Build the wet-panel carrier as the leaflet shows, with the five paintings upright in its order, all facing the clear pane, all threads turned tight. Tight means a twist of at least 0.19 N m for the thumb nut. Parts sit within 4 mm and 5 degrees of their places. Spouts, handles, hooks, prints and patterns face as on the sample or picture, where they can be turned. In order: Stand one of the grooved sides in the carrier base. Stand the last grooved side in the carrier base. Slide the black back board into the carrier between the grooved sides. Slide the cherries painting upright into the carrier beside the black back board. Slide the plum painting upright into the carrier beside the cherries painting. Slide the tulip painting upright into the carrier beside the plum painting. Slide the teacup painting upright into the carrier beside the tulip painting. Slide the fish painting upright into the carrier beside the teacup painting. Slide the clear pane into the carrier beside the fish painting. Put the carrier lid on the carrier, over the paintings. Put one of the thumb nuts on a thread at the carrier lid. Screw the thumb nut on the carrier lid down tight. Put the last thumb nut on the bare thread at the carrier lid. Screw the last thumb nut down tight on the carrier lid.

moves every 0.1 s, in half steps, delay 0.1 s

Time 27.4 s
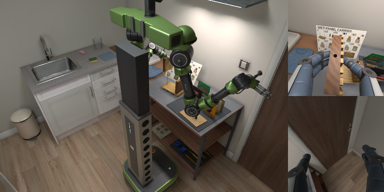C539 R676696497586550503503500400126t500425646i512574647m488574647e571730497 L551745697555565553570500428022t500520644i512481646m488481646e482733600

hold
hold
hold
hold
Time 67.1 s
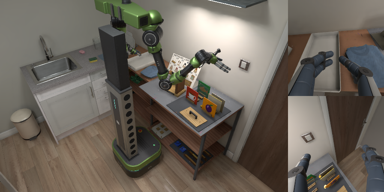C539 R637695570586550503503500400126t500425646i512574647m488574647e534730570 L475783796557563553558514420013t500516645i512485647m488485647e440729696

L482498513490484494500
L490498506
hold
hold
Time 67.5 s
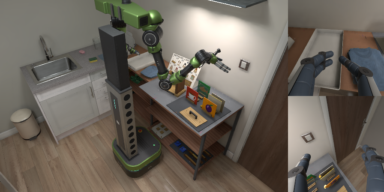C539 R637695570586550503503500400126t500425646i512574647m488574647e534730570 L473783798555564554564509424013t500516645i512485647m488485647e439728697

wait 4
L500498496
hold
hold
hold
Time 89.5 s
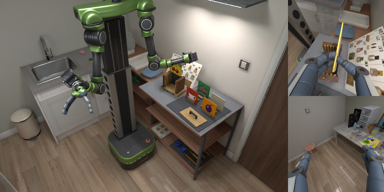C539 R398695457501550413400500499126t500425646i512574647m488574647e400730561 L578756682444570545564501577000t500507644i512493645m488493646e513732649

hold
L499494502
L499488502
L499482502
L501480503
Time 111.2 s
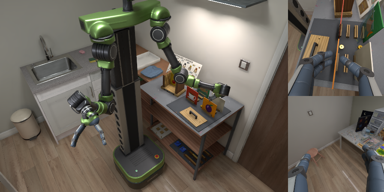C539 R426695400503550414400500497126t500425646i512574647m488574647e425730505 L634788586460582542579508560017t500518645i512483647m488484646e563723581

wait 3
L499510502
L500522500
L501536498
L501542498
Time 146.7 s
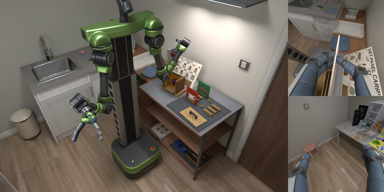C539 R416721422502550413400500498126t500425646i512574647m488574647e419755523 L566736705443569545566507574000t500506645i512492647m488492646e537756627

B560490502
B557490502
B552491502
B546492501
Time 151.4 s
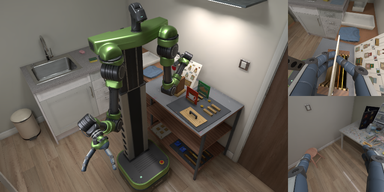C539 R436721383502550414400500497126t500425646i512574647m488574647e437755487 L565757683441569543565509576000t500507645i512492647m488492646e540758586

hold
hold
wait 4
L501510498503502504500
L506522494504502505500
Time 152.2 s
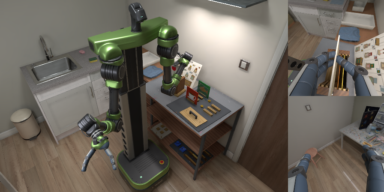C539 R436721383502550414400500497126t500425646i512574647m488574647e437755487 L565758684441568543565509576000t500507645i512492647m488492646e540758586

L508536490508502507500
L509544491508500507500
L506560494506500506500
L504574497
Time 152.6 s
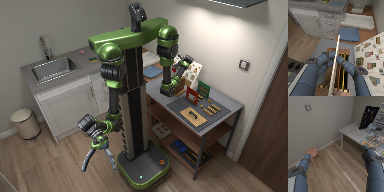C539 R436721383502550414400500497126t500425646i512574647m488574647e437755487 L566765682439564546565508576000t500507645i512492647m488492646e537759582

L500584500
L500588500
L499584502
L499576502
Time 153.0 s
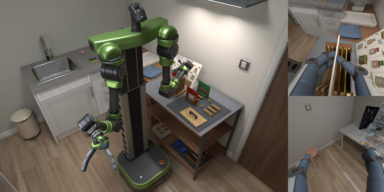C539 R436721383502550414400500497126t500425646i512574647m488574647e437755487 L566778682438564546565508576000t500507645i512492647m488492646e535759579

L499562502
L499546502
L499528502
hold
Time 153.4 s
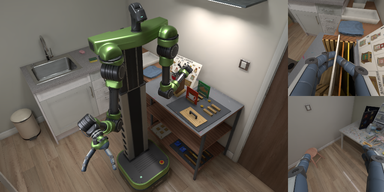C539 R436721383502550414400500497126t500425646i512574647m488574647e437755487 L566787682438564546565508576000t500507645i512492647m488492646e534759577

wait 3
Lt500486493i500515493m500514493
Lt500499500i500501500m500501500
Lt500501500i500499500m500499500
Lt500502500i500497500m500497500
Lt500503499i500497499m500497499
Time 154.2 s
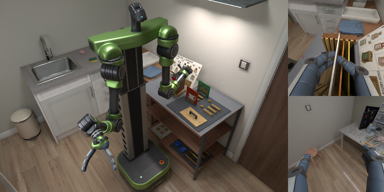C539 R436721383502550414400500497126t500425646i512574647m488574647e437755487 L566787682438564546565508575001t500509646i512490648m488490646e534759577

Lt500507499i500494499m500494499
Lm500495501
Lt500504500i500497500m500497501
Lt500502501
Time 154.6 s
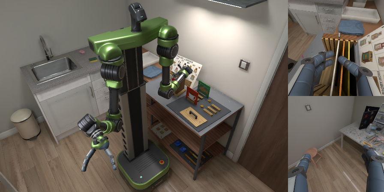C539 R436721383502550414400500497126t500425646i512574647m488574647e437755487 L566787682438564546565508575013t500515645i512485647m488485647e534759577

hold
L500498500t500502501
L499492502
L499488502
L499484502
L499486502
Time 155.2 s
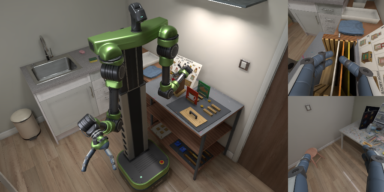C539 R436721383502550414400500497126t500425646i512574647m488574647e437755487 L566786682438564546565508575015t500517646i512485647m488485647e534759577

hold
Lt500499500
hold
hold
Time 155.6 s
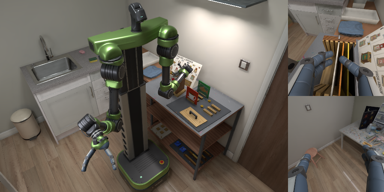C539 R436721383502550414400500497126t500425646i512574647m488574647e437755487 L566784682438564546565508575014t500516646i512485647m488485647e534759578

L500480500t500502500i500498500m500498500
L502460501
L506434501500504500500
L514422499500510500500
L533434498501522498500
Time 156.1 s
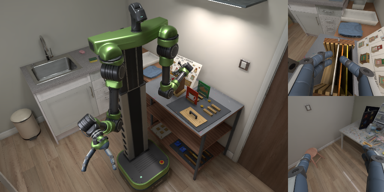C539 R436721383502550413400500497126t500425646i512574647m488574647e437755487 L567778682439564547566508575018t500518646i512483647m488483647e535759578

L551460494501532498500
L566490493501540498500
L576510492500546496500
L580522492500550496500
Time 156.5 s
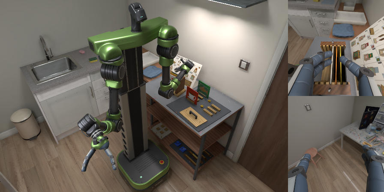C539 R436721383502550413400500497126t500425646i512574647m488574647e437755487 L573771681447564555576507565018t500518646i512483647m488483647e534759578

L581526490501550494500
L583526487504550493500
L586522481505550491500
L588518474509550489500
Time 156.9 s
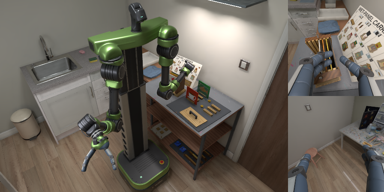C539 R436721383502550414400500497126t500425646i512574647m488574647e437755487 L589775679468564569592504539018t500518646i512483647m488483647e531759574

L589512467510550487500
L589506460511548484500
L588500457513546480500
L585494454514544476500
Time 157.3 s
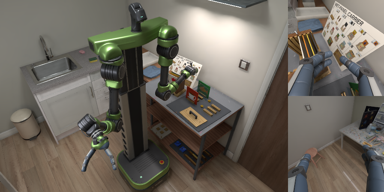C539 R436721383502550414400500497126t500425646i512574647m488574647e437755487 L604777674493562578599496512018t500518646i512483647m488483647e527758571

L585488451516542472500
L579478448517538470500
L575468448520532468500
L566458447522528464500
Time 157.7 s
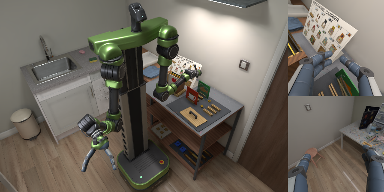C539 R436721383502550414400500497126t500425646i512574647m488574647e437755487 L618775666520554582598481489018t500518646i512483647m488483647e522758569

L556450449522522460500
L543446455522514457500
L529442464520506456500
L515440474519496458500
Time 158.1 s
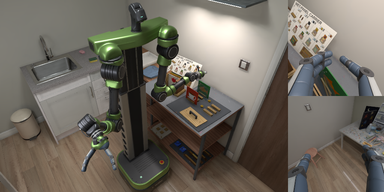C539 R436721383502550414400500497126t500425646i512574647m488574647e437755487 L627768658538539584590465475018t500518646i512483647m488483647e519757567

L499440481517488457500
L487442490514480458500
L476448498511472460500
L464462507505464466500
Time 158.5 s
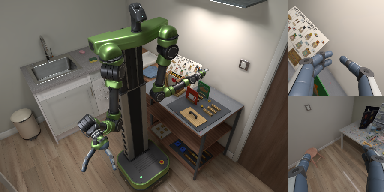C539 R436721383502550414400500497126t500425646i512574647m488574647e437755487 L628756654540519589580445476018t500518646i512483647m488483647e515756568

L454476513498458474500
L448492515493454480500
L447506514487452486500
L449522510481452494500
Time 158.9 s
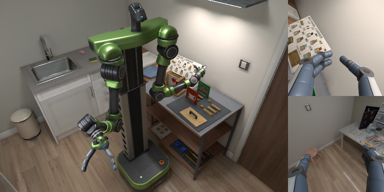C539 R436721383502550414400500497126t500425646i512574647m488574647e437755487 L621752656525514596575434490018t500518646i512483647m488483647e516757570

L451532505477454501500
L456542496472458505500
L461546488469460510500
L468550480466464515500
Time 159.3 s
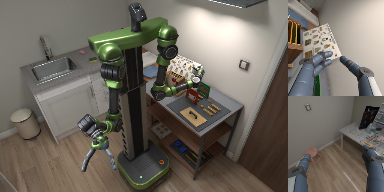C539 R436721383502550414400500497126t500425646i512574647m488574647e437755487 L612757657498527596572434520018t500518646i512483647m488483647e519757573

L472552473463468521500
L478552465462474522500
L484550459460478526500
L487546454459482528500
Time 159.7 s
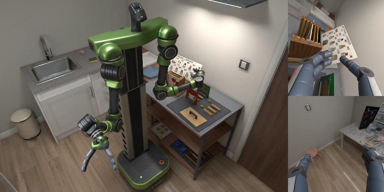C539 R436721383502550414400500497126t500425646i512574647m488574647e437755487 L607766652478543587573448544018t500518646i512483647m488483647e524758576

L490542449460486530500
L494538444460490530500
L496534441459496532500
L497530439459498532500
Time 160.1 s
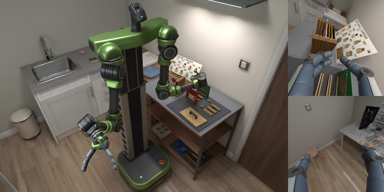C539 R436721383502550414400500497126t500425646i512574647m488574647e437755487 L605773643463556574576472559018t500518646i512483647m488483647e529759577

L497530439461500533500
L498538446466500529500
L499548456470500525500
L498556471480500516500
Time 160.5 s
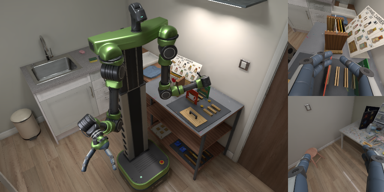C539 R436721383502550414400500497126t500425646i512574647m488574647e437755487 L605779633452562562578498562018t500518646i512483647m488483647e533759578

L499556486
L498542495
hold
L499510502498500499500
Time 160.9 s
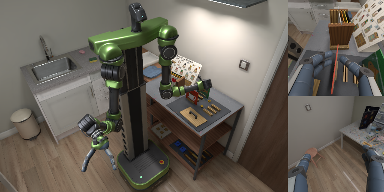C539 R437721383502550414400500497126t500425646i512574647m488574647e437755487 L604786630449563558578506562018t500518646i512483647m488483647e534759578

hold
hold
hold
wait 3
L499512502
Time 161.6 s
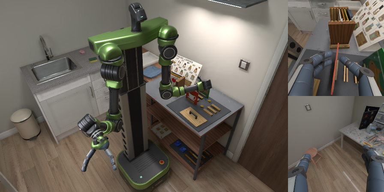C539 R436721383502550414400500497126t500425646i512574647m488574647e437755487 L605788630449564558578507562018t500518646i512483647m488483647e534759578

L499524502
L498538503
L498544503
L498544503
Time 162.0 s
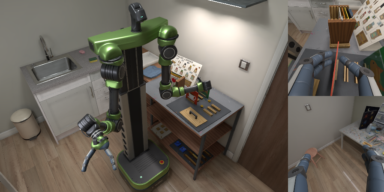C539 R436721383502550414400500497126t500425646i512574647m488574647e437755487 L605791630449564558578507562018t500518646i512483647m488483647e534759578

L499538502
L497526501
hold
hold
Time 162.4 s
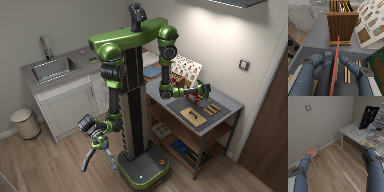C539 R436721383502550414400500497126t500425646i512574647m488574647e437755487 L604797630449564558578507562018t500518646i512483647m488483647e533759578

hold
hold
Lt500494500i500505500m500505500
hold
Lt500494500i500505500m500505500
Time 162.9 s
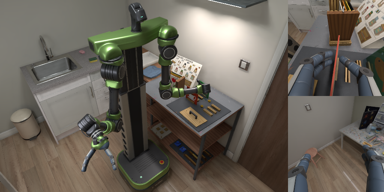C539 R436721383502550414400500497126t500425646i512574647m488574647e437755487 L604798630449564558578507562011t500514646i512486647m488486647e533759578

Lt500494500i500505500m500505500
Lt500494500i500505500m500505500
Lt500494500i500505500m500505500
Lt500499500i500503500m500505500
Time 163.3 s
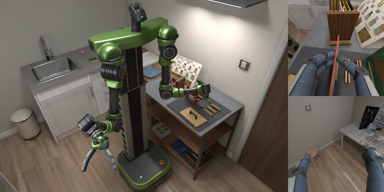C539 R436721383502550414400500497126t500425646i512574647m488574647e437755487 L604798630449564558578507562002t500509646i512490647m488490647e533759578

Lt500493496i500506497m500505497
Lt500481489i500515493m500514493
Lt500470480i500523487m500522487
L499490502t500469479i500525486m500524486
L499474502t500471480
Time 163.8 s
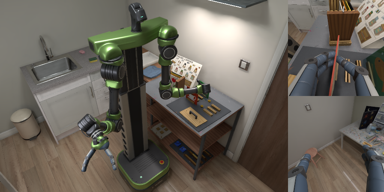C539 R436721383502550414400500497126t500425646i512574647m488574647e437755487 L604798630449564558578507562000t500506644i512492646m488492646e533759578

L501448503m500524487
L501422503
L499400502
L499388502
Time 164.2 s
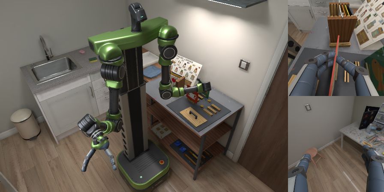C539 R436721383502550414400500497126t500425646i512574647m488574647e437755487 L605789630449564558578507562000t500506644i512492646m488492646e534759578

L499384502
L499382502
L498382503
L498382503
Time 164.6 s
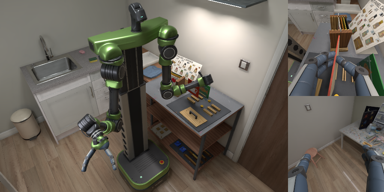C539 R436721383502550414400500497126t500425646i512574647m488574647e437755487 L605771630449564558578506562000t500506644i512492646m488492646e538759578

L496382507500498500500
L492382514
L485388531500496500500
L476400555498492499500
